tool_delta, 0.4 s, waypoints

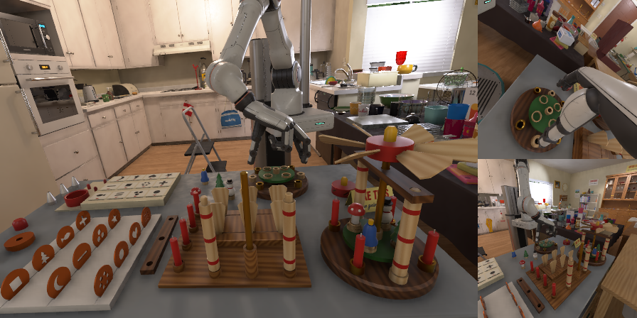R 98 273 710, 3 100 1, 99 -3 -11, 136, tips 21 -15 175, 34 149 177, 9 149 178, -14 57 94, -30 56 85. Base. Camera 371, -3 35 94, 100 8 0

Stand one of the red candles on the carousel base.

R465456487500499531467t500521501i500476501m500479500r500500500l500500500 B500500500
